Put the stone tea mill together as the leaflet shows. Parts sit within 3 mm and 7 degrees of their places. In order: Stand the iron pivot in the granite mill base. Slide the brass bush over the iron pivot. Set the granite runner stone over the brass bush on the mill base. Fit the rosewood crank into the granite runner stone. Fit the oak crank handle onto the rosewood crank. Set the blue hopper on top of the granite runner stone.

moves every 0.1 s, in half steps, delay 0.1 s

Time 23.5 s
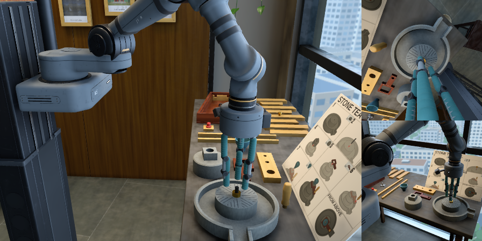C522 R537607427501600499470500405039e503491447

R480474599501500502540
R478490606501500502540
R478504606501500502540
R477512609501500502540
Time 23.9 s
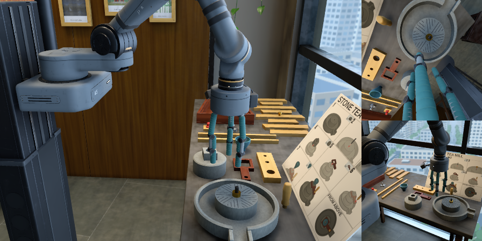C522 R533603448501600499470500405067e500482461

R476518607501500502540
R477522605501500502540
R482526594502500499539
R483528581
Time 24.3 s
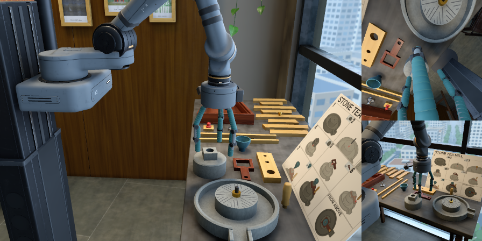C522 R528607471500600499470499405103e501480476

R488526558
R492520535501500502500
R497514514
R500506504
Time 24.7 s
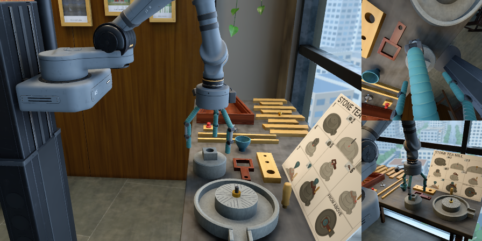C522 R525612482500600500469500405128e504483485

hold
hold
hold
R500512500
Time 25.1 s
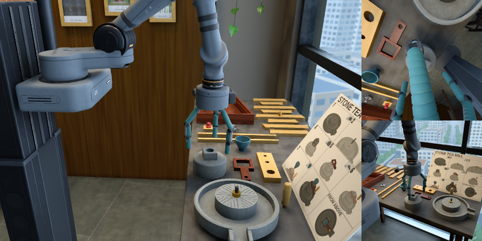C522 R525612482500600500469500405128e504483486

R500528500
R500546500
R500556500
R500554500
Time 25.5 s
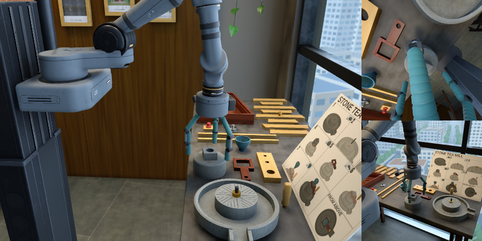C522 R525620482500600500469500405128e508488485

R500546500
R500532500
R502518499
R500506500
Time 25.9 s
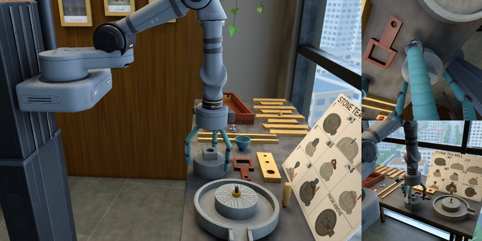C522 R525629482500600500470500405128e513497484

hold
hold
R500500500500500500469
hold
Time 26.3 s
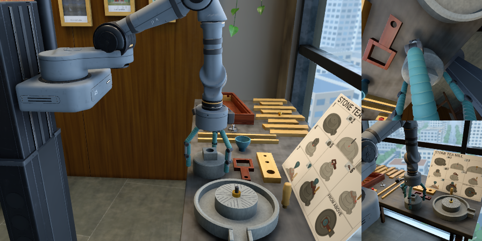C522 R525629482500600500469500405128e513497484

hold
hold
hold
hold
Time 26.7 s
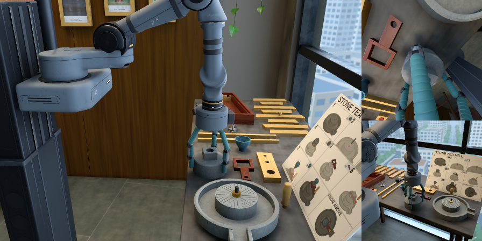C522 R525629482500600500469500405109e513497484

hold
hold
hold
hold
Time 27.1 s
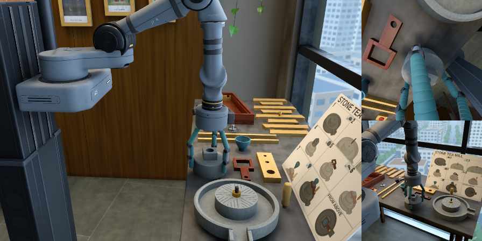C522 R525629482500600500469500405108e513497484

R500496500
R500492500
R500482500
R501466497
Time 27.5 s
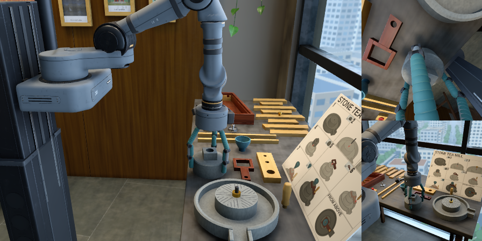C522 R525628482500600500469500405108e513496484

R503446490
R502426478500502500500
R509420456500504500500
R514426435500504500500
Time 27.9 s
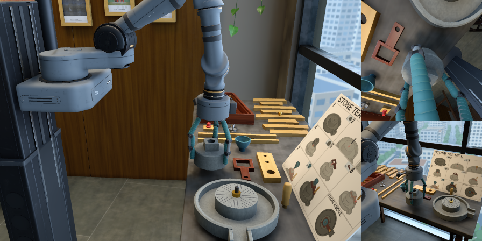C522 R526617479499600500469500405108e509489483

R517438419501504497500
R518446412499506498500
R519454408499506498500
R521460407499506498500
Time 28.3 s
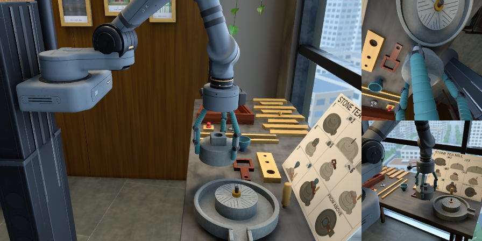C522 R530606462499600500465500406108e502481473

R519468403
R521472402499504498500
R519480403497506499500
R520486409497506499500
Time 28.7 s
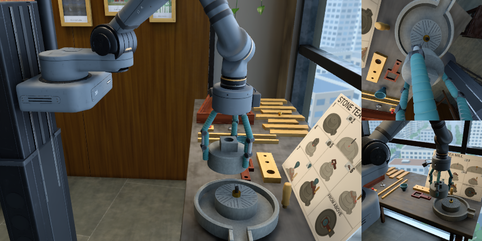C522 R534601441500600501462501407108e499482460

R516496423499506498500
R514504439499504498500
R506508464499504498500
R503508484
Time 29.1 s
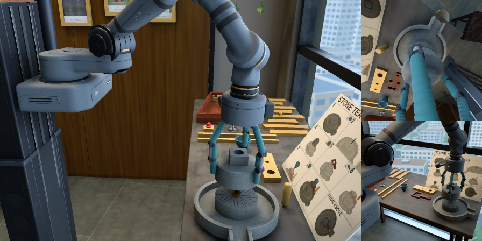C522 R538603425500600501458501409108e501488447

hold
hold
hold
hold
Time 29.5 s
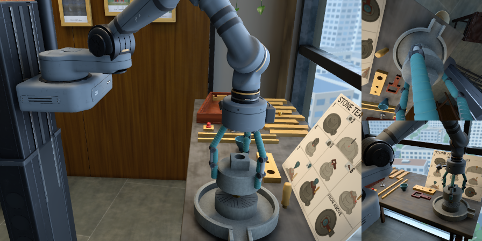C522 R538604424500600500458500409108e501489447

R498492501
hold
hold
R496490501
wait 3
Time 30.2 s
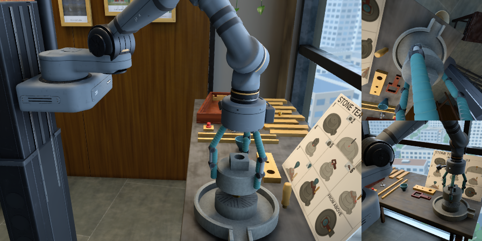C522 R538604424500600500458500409108e501489447

R499494503
R499498503
R499502503
R500502500
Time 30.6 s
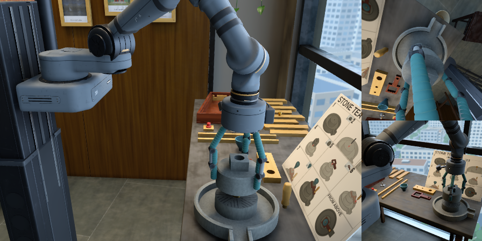C522 R538605425500600500458500409108e501489447

R500502500
R498502501
R498502501
R498500501
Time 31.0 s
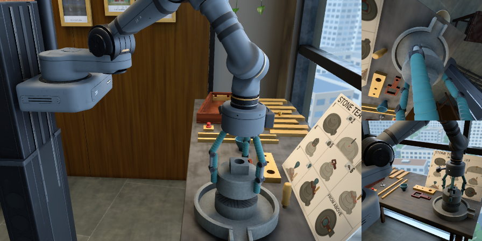C522 R538608425500600500458500409108e502491446

R498500501
R498502501
R498502501
R498502501
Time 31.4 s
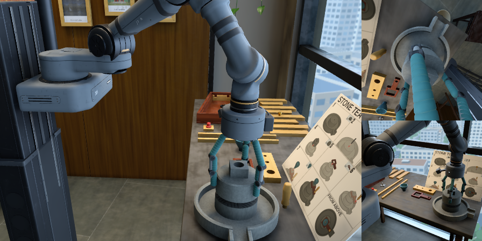C522 R538610425500600500458500409108e503492446

R498500501
R498502501
R498502501
R498502501
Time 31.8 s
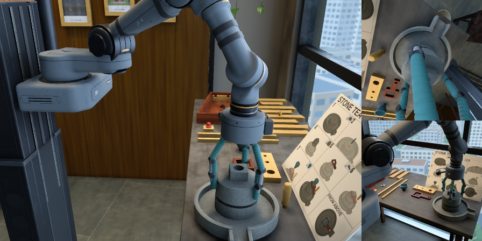C522 R538612425500600500458500409108e504494445

R498500501
hold
R498498501
hold
R500492500
hold
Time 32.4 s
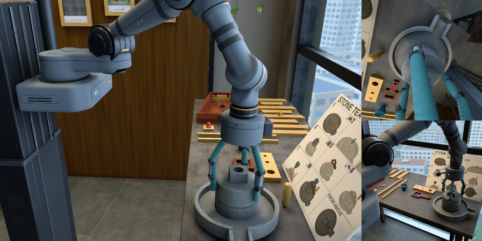C522 R538613425500600500458500409108e504495445

hold
hold
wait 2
R498492501500500500518
R498500501
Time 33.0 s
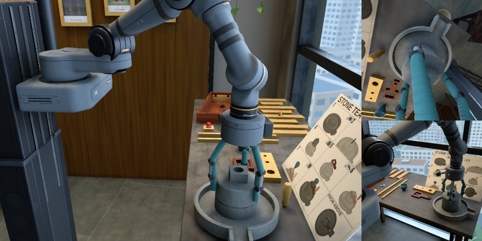C522 R538613425500600500458500409108e504495445

hold
hold
hold
hold
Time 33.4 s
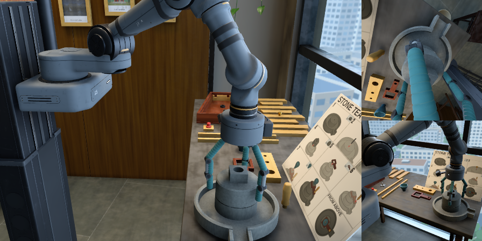C522 R538613425500600500458500409126e504495445

hold
R500496500
R500490500
R500478500
R500466500
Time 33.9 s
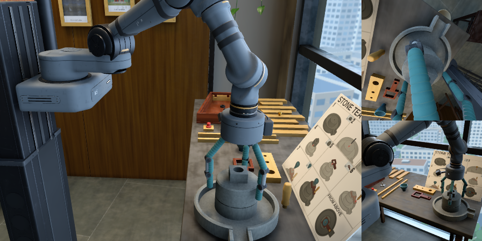C522 R538612425500600500458500409126e504494445

R500460500
R498460501
R501452504
R504440509500502500460
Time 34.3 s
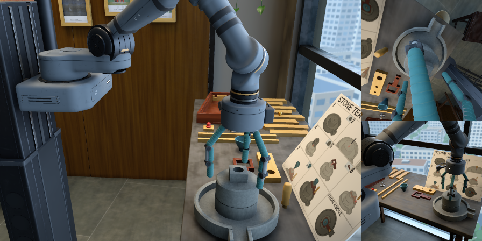C522 R538602425500600500458500409126e500488447

R510438526500504500460
R516448549501506502460
R527472571499506503460
R534498585498506501460
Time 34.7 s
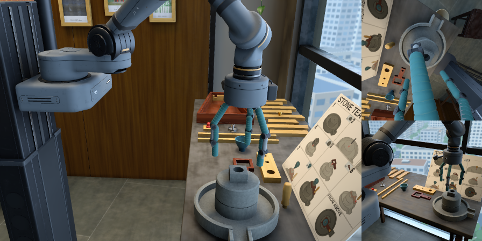C522 R540591432500600500455500411111e498482453

R537522593500506500460
R534538592500506500460
R532552584500506500465
R530560581500508500500
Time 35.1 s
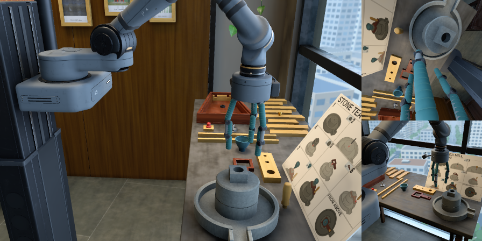C522 R547597452500600500451500413075e504484465

R528566575502508499500
R525572567502506499500
R521570552499506498500
R516564537499506498500
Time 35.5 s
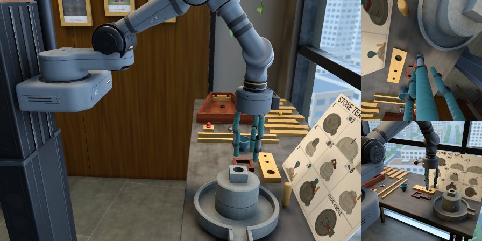C522 R553612467499600500446500416053e512494474

R508550521
R503534507501504497500
R501518502
hold
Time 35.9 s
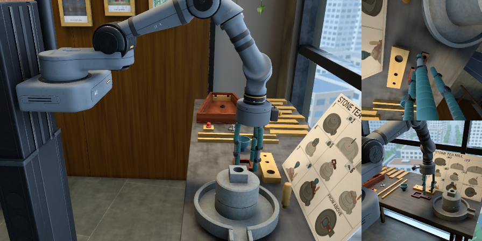C522 R555621471500600500443500418053e517502478

R500500500500500500500
hold
hold
R501504497
R501510497500502500500
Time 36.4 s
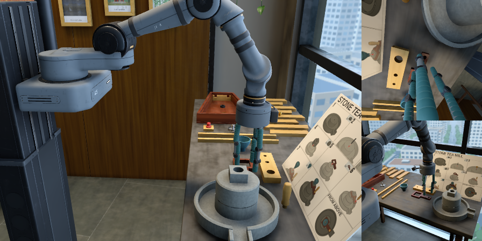C522 R555622471500600500443500418053e517502478

R501522497
R503532497
R503536497
R502530499
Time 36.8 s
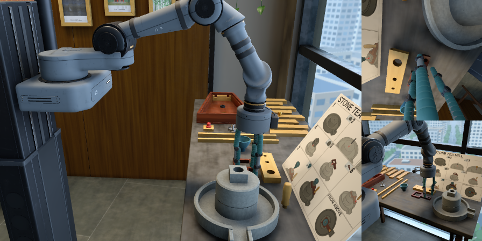C522 R555628471500600500442500418053e519508477

R500522500
R500514500
R500506500
R500502500
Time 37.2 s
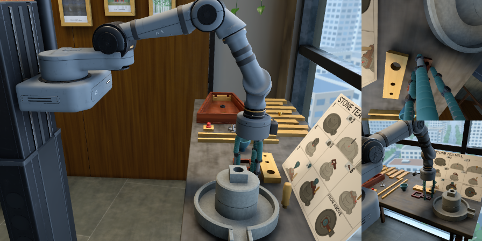C522 R555631471500600500442500418053e520510477

hold
R500500500500500500477
hold
hold
hold
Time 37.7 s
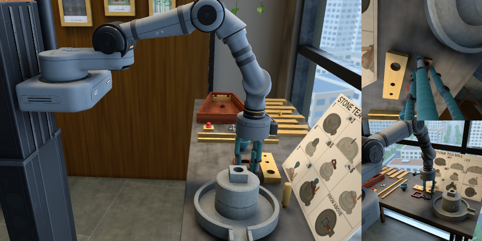C522 R555631471500600500442500418040e520510477

hold
hold
hold
hold
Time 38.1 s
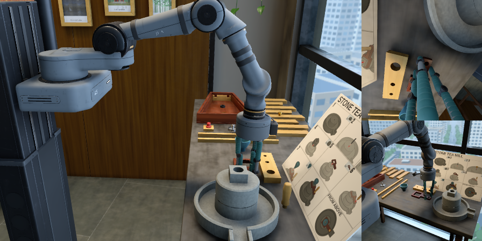C522 R555631471500600500442500418038e520510477

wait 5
R502500499
hold
hold
hold
R500498500
R500492500
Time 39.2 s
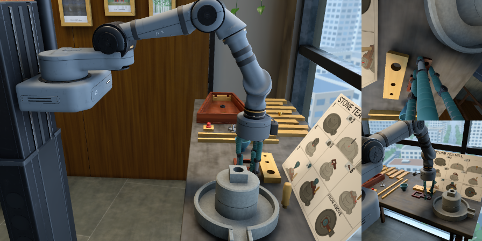C522 R555631470500600500442500418038e520511476

R500484500
R498474501
R500454500
R499434496
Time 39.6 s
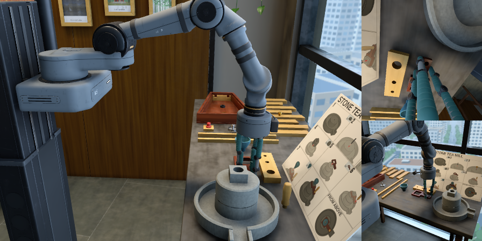C522 R555628470500600500442500418038e519508477

R496414484
R491402471
R486404452
R481416437
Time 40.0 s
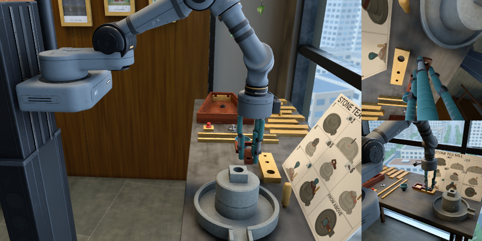C522 R555611467501600500442500418038e513495476

R476432419
R475444409
R474458401
R472470397500498500500
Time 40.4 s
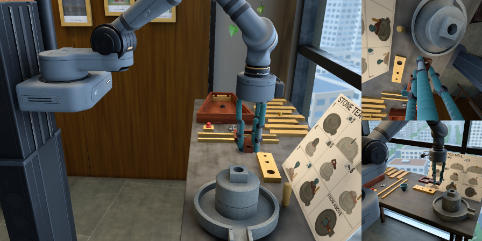C522 R550595451500600500442500418038e505485466

R472480397
R472488395
R472496395
R472502397
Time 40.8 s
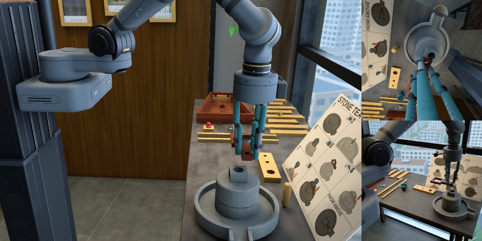C522 R544590429500600500443500418038e500484452

R477508410
R482514428
R487516454
R493514475
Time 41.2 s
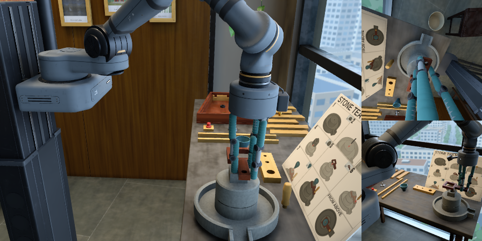C522 R539592410500600501443500418038e497489439

R498508490
R499502498
hold
hold
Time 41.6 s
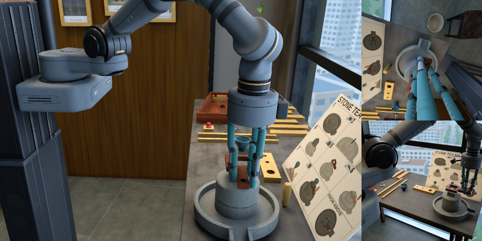C522 R538594406500600500443500418038e497490437

hold
R501504502
R501508502
R501512502
R501512502
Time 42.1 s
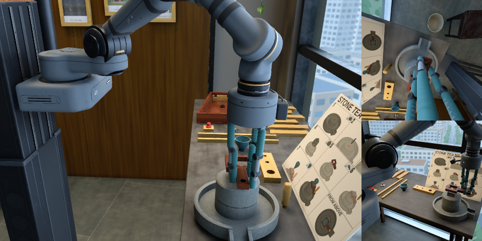C522 R538594406500600500443500418038e497490437

R500510500
R500510500
R500510500
R500510500
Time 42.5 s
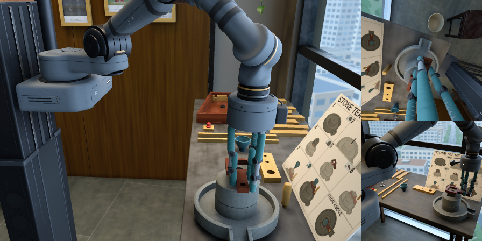C522 R538597406500600500443500418038e498492436

R500510500
R500510500
R500510500
R500510500
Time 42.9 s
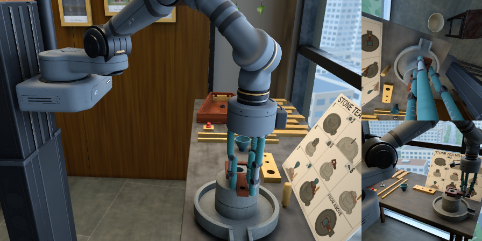C522 R538599406500600500443500418038e499493436

R500510500
R500510500
R500510500
R500510500
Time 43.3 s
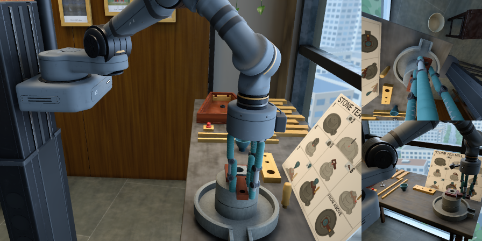C522 R538602406500600500443500418038e499494435

R500508500
R500506500
hold
hold
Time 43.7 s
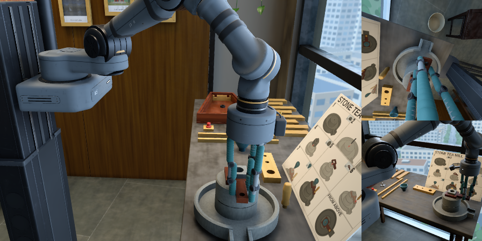C522 R538603406500600500443500418038e499495435

R500500500500500500515
hold
hold
hold
